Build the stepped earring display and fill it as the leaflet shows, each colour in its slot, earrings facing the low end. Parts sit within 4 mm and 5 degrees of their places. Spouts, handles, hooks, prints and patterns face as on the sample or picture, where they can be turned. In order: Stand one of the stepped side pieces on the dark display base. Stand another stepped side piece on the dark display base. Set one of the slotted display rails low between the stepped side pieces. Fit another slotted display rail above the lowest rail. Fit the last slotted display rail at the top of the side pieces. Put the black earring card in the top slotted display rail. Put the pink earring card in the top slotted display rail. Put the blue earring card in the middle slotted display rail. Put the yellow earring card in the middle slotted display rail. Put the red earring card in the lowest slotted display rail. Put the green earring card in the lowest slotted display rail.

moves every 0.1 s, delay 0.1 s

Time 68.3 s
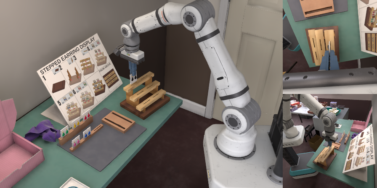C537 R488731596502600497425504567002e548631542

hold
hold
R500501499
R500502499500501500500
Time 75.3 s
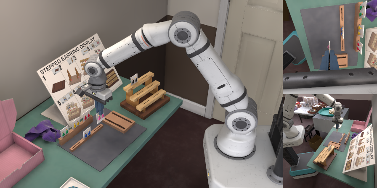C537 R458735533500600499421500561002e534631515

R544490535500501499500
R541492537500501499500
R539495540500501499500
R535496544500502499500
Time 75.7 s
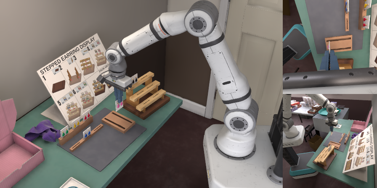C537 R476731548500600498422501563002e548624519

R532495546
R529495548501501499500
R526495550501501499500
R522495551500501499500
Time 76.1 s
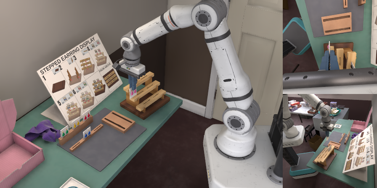C537 R490729569501600498423502564002e555622525

R519496553500501499500
R516498554500502499500
R513499554
R510503551
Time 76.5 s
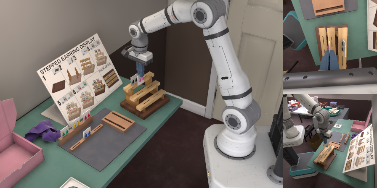C537 R497727592502600498425503566002e556625535

R507508545501501500500
R504510532
R502508518
R500504507
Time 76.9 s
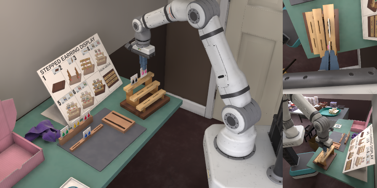C537 R500731609502600498425503567002e554631546

R500501502
hold
R500500500
hold
R500501500499501499500
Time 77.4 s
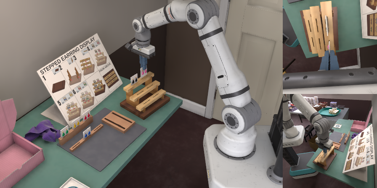C537 R500731610502600498425503567002e553632548

R500502500
R500504500
R500506499
R501506499
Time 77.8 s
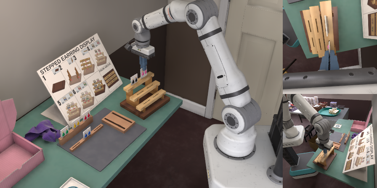C537 R500733610503600498426504567002e552632548

R501505500
R501504500
R500503500
R500502500
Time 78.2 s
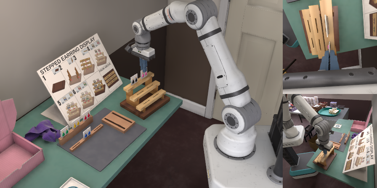C537 R500735610503600497426504567002e552633549

hold
hold
R500500499500500500513
hold
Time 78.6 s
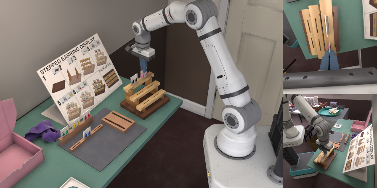C537 R500735610503600498426504567002e552633549

hold
hold
R498496498500499500506
R495489494
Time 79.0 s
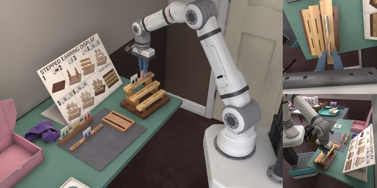C537 R500735609503600497426504567019e552633549

R489483487
R484480480
R478483474500499500500
R473490468
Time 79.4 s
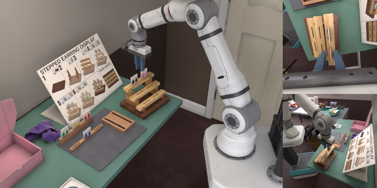C537 R495728603503600498425504566021e552630545

R469497463500499501500
R466503460501499501500
R466508458501498501500
R466513458
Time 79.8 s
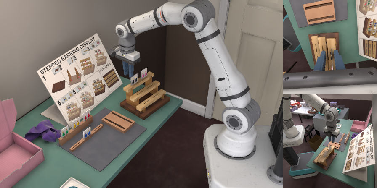C537 R481727586502600499424502565021e548629537

R465516459500499501500
R466518459500498501500
R467520459
R467521460499499501500
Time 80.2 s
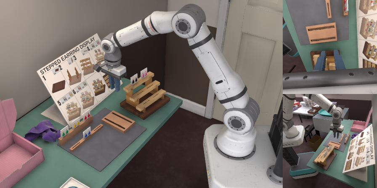C537 R466735568501600499422501563021e539632531

R467523461500499501500
R468524461500498501500
R468523461
R469523463500499501500
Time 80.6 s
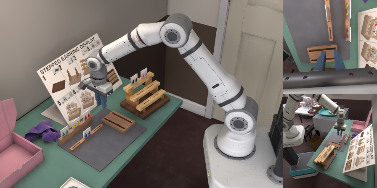C537 R452745551501600499421501561021e529638526

R472522466500499501500
R475520470500499501500
R480516476500499501500
R486511483
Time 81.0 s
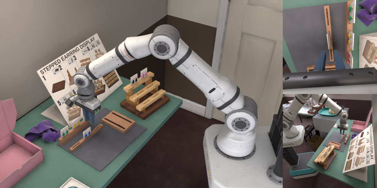C537 R441754536500600500420500560021e519646520

R493506491
R498502497
hold
hold
hold
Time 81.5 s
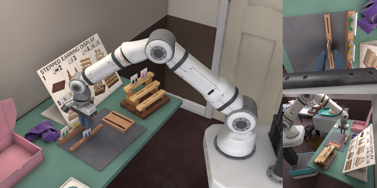C537 R438756533500600500420500560021e515649518

R500505500
R500510500
R500512500
R501511500500499500479
R501508500
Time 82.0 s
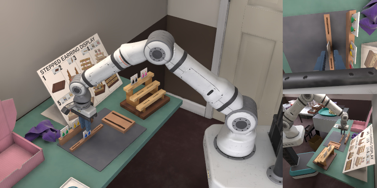C537 R438760533500600500420500560021e514650518

hold
R500501500
hold
hold
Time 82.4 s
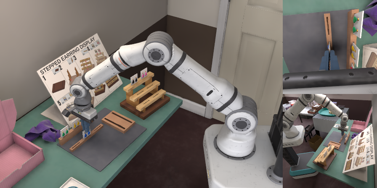C537 R438762533500600500419500559002e514651518

hold
hold
R500492500
R501484500
R504477503
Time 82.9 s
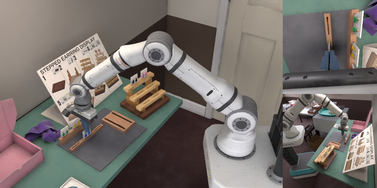C537 R438761533500600500419500559002e514651518

R509474509500501500500
R517471517
R526470525500501499500
R532471531499502499500
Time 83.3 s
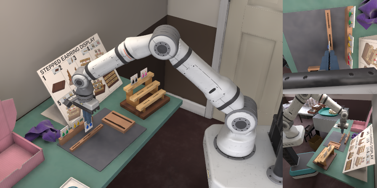C537 R442750537499600500420500560002e520644519

R535474534
R536476535500502499500
R537478536
R538482537500501499500
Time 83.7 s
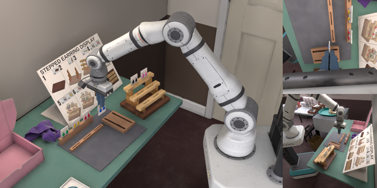C537 R456738551500600499422501562002e532634524

R540486538499502499500
R540490539
R540495539500502499500
R540503539500502499500
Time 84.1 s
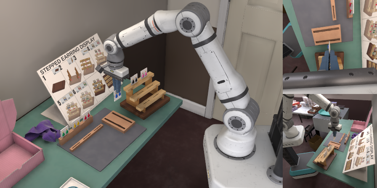C537 R473732568501600498423502564002e544629530

R539510537500502499500
R535515534500502499500
R529517529
R521515520500501499500
